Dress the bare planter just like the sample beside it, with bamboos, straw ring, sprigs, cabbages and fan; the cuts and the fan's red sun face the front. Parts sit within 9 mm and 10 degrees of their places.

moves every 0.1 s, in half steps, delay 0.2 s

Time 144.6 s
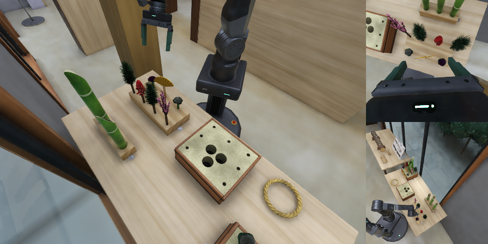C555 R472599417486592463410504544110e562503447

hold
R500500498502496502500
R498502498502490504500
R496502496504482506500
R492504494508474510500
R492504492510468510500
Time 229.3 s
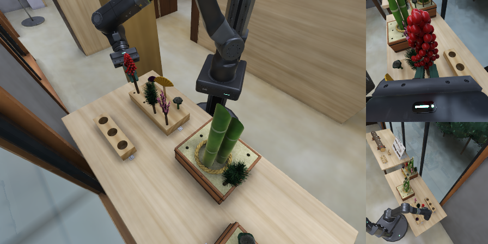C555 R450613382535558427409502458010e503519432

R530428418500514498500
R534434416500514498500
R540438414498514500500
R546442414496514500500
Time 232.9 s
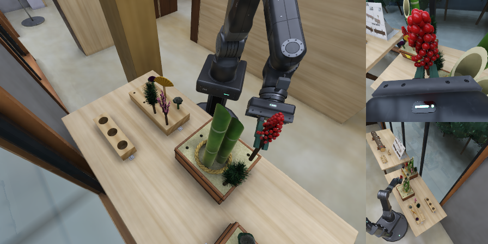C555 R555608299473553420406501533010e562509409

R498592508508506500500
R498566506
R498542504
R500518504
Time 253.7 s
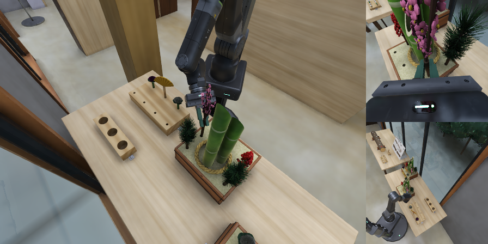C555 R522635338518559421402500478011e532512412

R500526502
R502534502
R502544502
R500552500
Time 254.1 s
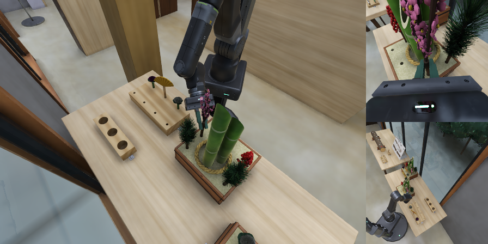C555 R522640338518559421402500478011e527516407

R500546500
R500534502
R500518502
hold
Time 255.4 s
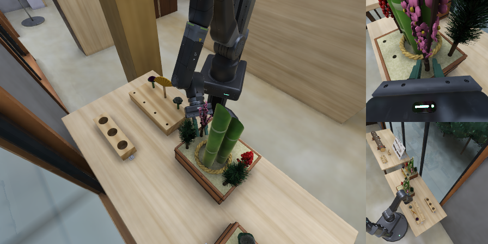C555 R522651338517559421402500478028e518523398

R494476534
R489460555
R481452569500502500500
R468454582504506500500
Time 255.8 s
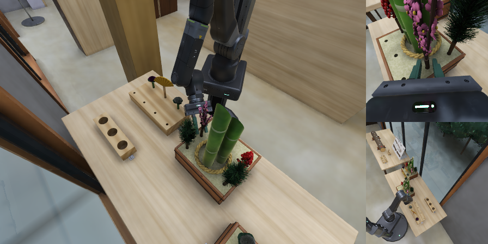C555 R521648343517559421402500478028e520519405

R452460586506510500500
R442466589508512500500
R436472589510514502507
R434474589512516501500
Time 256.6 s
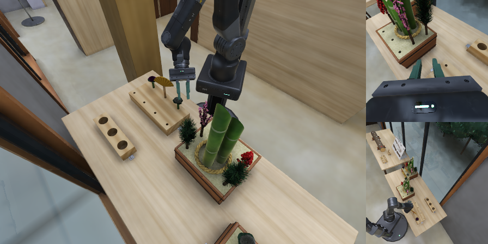C555 R499633379505567426400501494035e533507435

R438482593512516501511
R438490595512518501500
R439498597512518501505
R437508597512518499500
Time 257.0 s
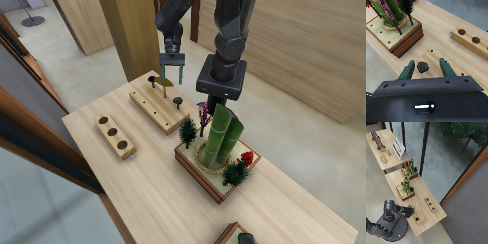C555 R486629399496572431400500506067e537505442

R436518595510520500500
R440530593510522498500
R444540591510524498500
R450548582510522498500
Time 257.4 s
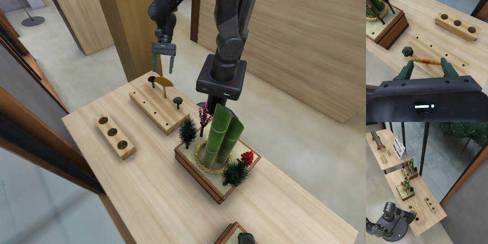C555 R472631419487577437402499519072e529507447

R457550572510520498500
R470544549508516498500
R483532529504510500500
R492518510502506500500
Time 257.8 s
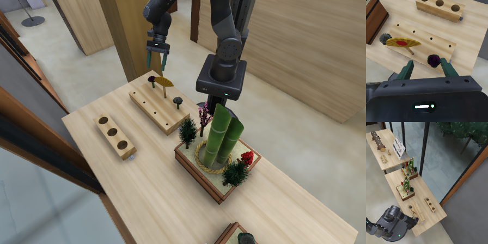C555 R462641436480581445406500534072e517512452

hold
hold
hold
hold
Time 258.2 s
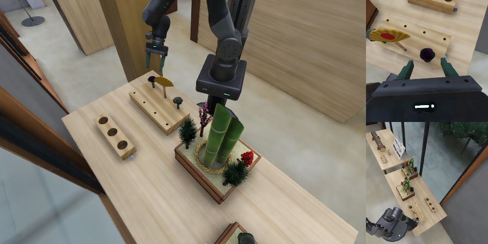C555 R461644438478582447407500538072e514513453

hold
hold
R500500498
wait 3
R500510492
R497522484
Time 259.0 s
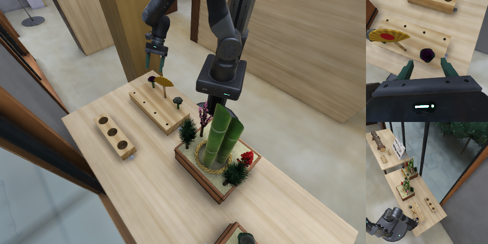C555 R461644438478582447407500538072e514513453

R493534476
R491540472
R491542472
R491540472
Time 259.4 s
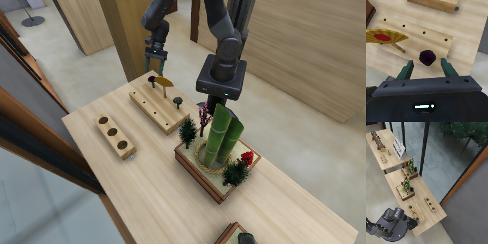C555 R459651434479582447407500538072e507516452

R493532478
R495522484
R500512492
hold
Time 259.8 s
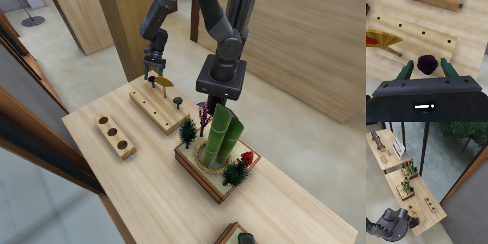C555 R457658429479582447407500538072e499521450

hold
R502498500500500500466
hold
hold
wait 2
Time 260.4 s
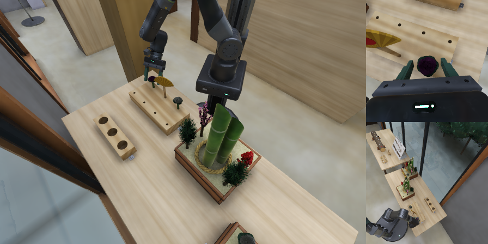C555 R457659429478582447407500538072e499521450

hold
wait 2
R500480500
R500456500
R502430498
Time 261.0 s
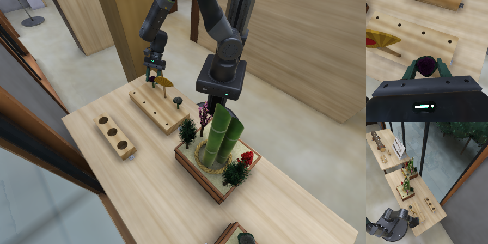C555 R457658429479582447407500538051e500521450

R502416496500500502500
R507410482490506502500
R512412465480510505500
R507420446473514513500
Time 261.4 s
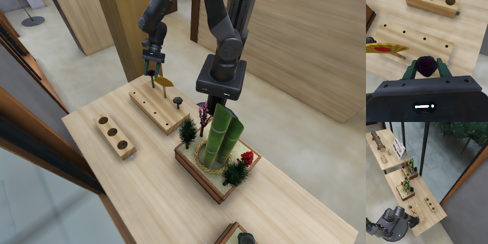C555 R457643428478581446408500538051e516512448

R499426428471516519500
R492428416475514525500
R488428410481514529500
R490428406487514529500
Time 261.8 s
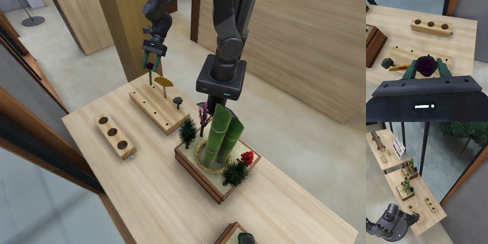C555 R458626416464567435412499548051e531507446

R494430406491512528500
R504430406495510526500
R512432405497510522500
R522434407499510520500
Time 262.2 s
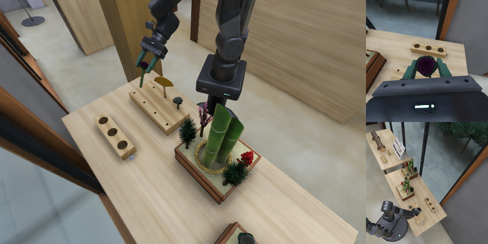C555 R456612396445553435419485556051e545504443

R530436410499508518500
R540438414499508514500
R548440416496506510500
R558442419496506506500
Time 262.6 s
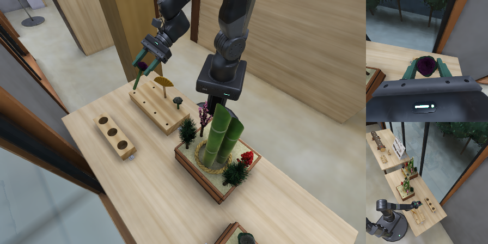C555 R461598377434544439426475562051e557503445

R567446425496504502500
R575450428496504500500
R579456432496504496500
R585462438498502492500
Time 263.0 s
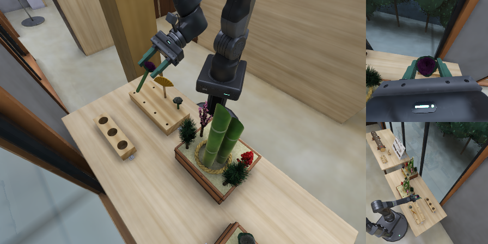C555 R473586360430540441430474566051e564503451

R591468442498502490500
R598474445497502488500
R600480447499500486500
R602486453501500482500
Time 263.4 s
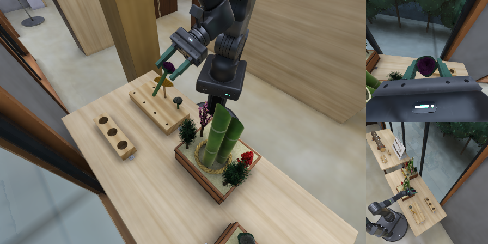C555 R492578347430542442431479569051e564503456

R606494457503500480500
R608502459505500480500
R608510461505500478500
R608520463507500478500
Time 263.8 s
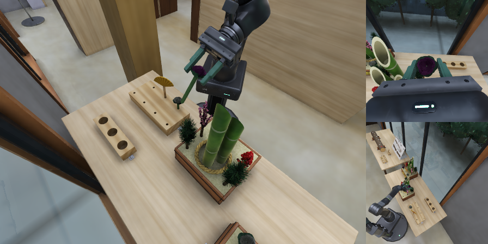C555 R515575338436552444429487569051e561503454

R606530463509498478500
R604540463511500477500
R598550465511500477500
R592564466511502479500
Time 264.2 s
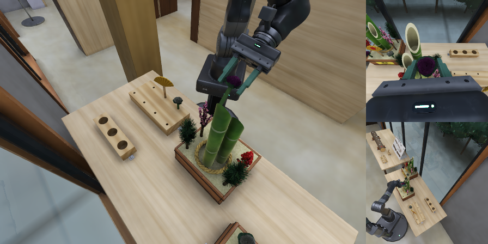C555 R538580330445564447428495569051e559503444

R582574466511504481500
R570586465511504483500
R559592467509504486500
R545600472507506488500
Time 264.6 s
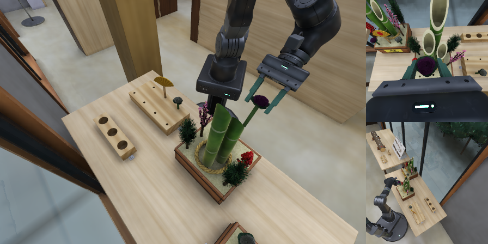C555 R559596322454577455429499571051e562505426

R531604479506506492500
R519602485504504496500
R512594489502502498500
R504572496
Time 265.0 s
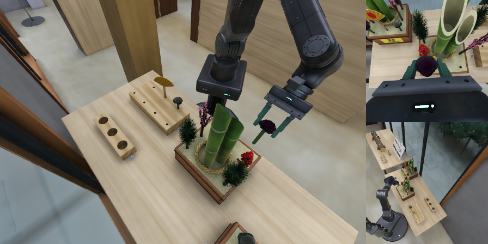C555 R566615317457581460432500573051e566510408

R500546502500500498500
R498520504
R498506502
hold
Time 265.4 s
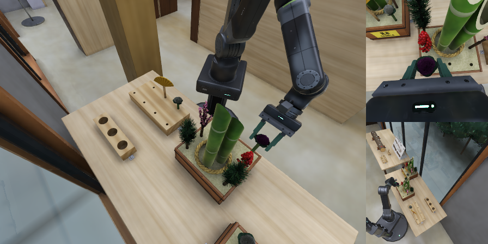C555 R567629316458582461432500574051e568514400

hold
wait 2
R498496504
hold
R498496504
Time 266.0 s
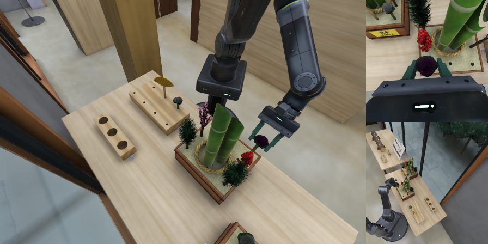C555 R567630316458582461432500574051e568514400

R498498504
hold
hold
R498506502
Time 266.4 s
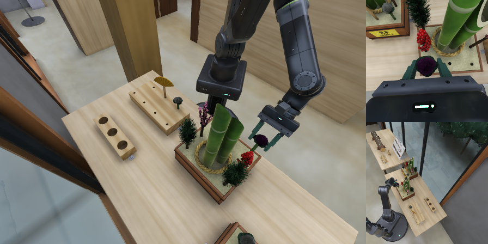C555 R567629316458582461432500574051e568514400

R498516504
R498520504
R500520502
R500526502
R498534502
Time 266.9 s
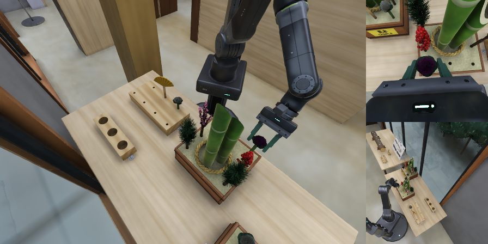C555 R567633317458582461432500574051e568515397

R498544502
R500550502
R500544502
R500534502
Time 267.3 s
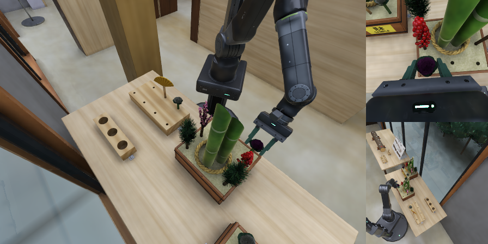C555 R566641316458582461432500574051e570519391

R500518504
hold
hold
R498498502
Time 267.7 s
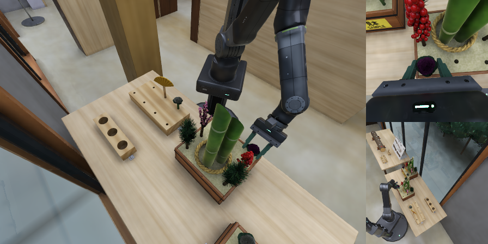C555 R567648317458582461432500574051e571521388

R498498502500500500510
R498498502500500500509
hold
hold
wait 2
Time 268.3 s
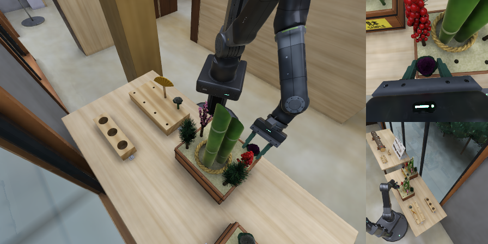C555 R567647317458582461432500574061e571521388

hold
hold
R506484508
R515468517
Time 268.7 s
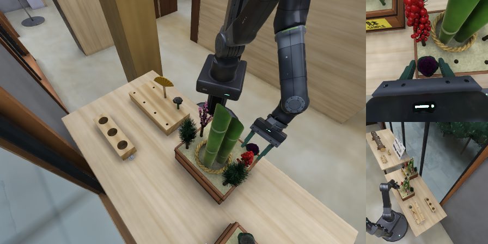C555 R566647317458582461432500574060e571521388

R523452525
R521446531500502500500
R502452538500506500500
R476462547500510498500
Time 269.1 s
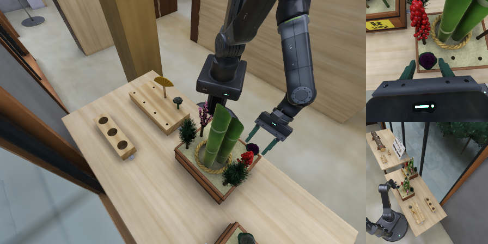C555 R571639321457582461433500574060e571516396

R447472559500516498500
R431482571500518498503
R426492578500520500500
R424498580500520500505
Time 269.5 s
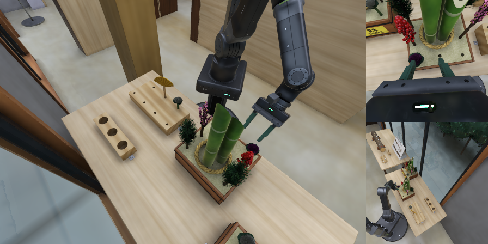C555 R562633333455582466440501580060e566510407

R426506580500518500500
R426510582500518502508
R426514580502516502500
R426516578502516502503
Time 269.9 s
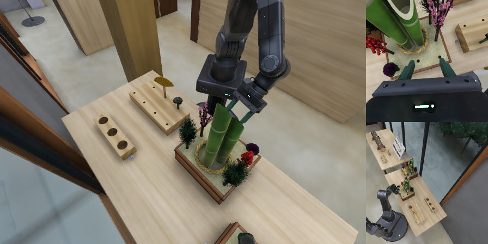C555 R546634350450582472452501588068e561507417

R423516576502516500500
R424516578502518500500
R424514578500518502500
R423512576500518502500
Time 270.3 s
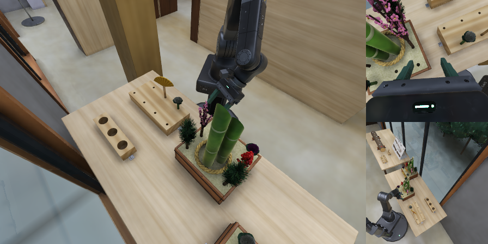C555 R529637366448583479463500593071e556506422

R425512576500520500500
R425512576502520500500
R429512571500520502500
R439514563500518502500
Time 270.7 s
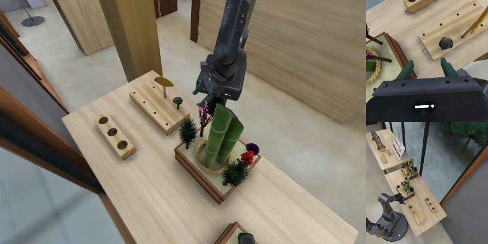C555 R513640382445583486476500597071e551505427

R454516542500512502500
R469516521500508502500
R484510507
hold
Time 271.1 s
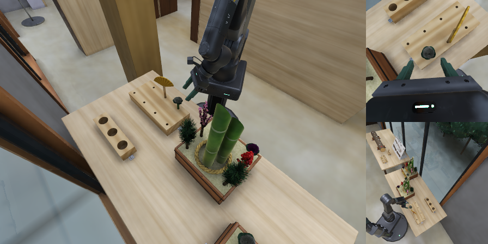C555 R503644392444582491485501599071e546506425

hold
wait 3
R502500500
hold
hold
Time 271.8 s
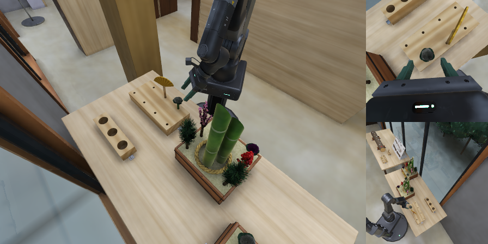C555 R502644392443582492486500599071e546506424

R500500500
hold
R498502500
R492510500
R486522499
R478534497
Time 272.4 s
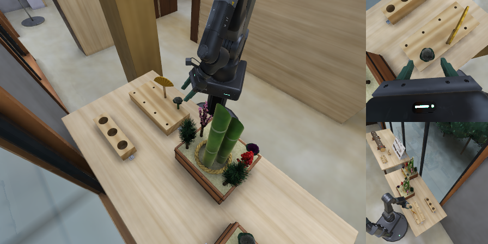C555 R502645392443582492486500599071e544507422

R472540495
R470542495
R472540497
R478534499
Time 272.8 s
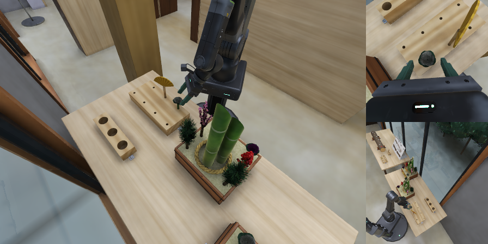C555 R496653391443582492486500599071e536512410

R486524499
R494512498
R498502500
hold
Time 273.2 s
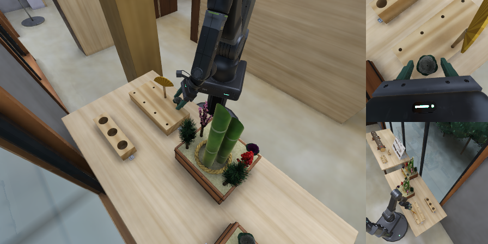C555 R492659390443582492486500599071e531517402

R500498502500500500466
hold
hold
hold
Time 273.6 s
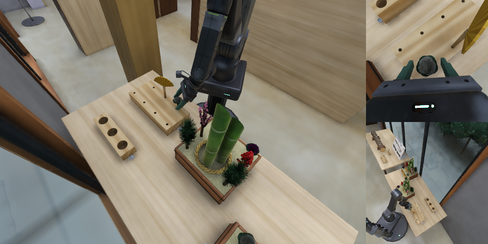C555 R492659391443582492486500599061e531516402

hold
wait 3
R502480500
R502458500
R502438502
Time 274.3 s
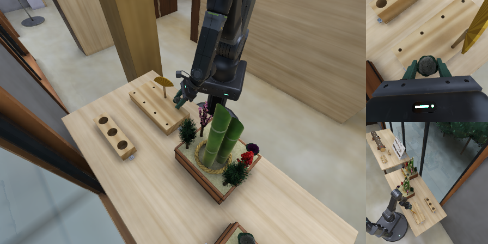C555 R492659391444582492486500599050e532515404

R502432500
R512442489500496500500
R523460477500492500500
R544466456500484500500
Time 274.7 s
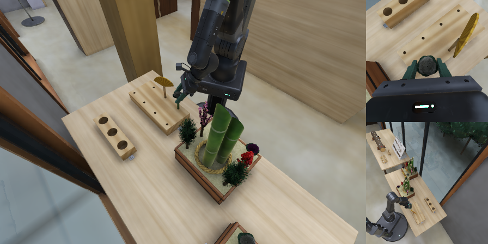C555 R493646390443582492486500599050e541507422

R561464441500480500500
R573462432500478500500
R577460430500478500500
R577458428498478500500
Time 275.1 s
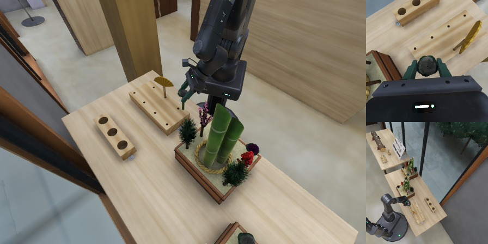C555 R503638380444582486475500597050e550505428

R579460426498480500500
R579468424498478498500
R579476424500478498500
R571488435500480500500
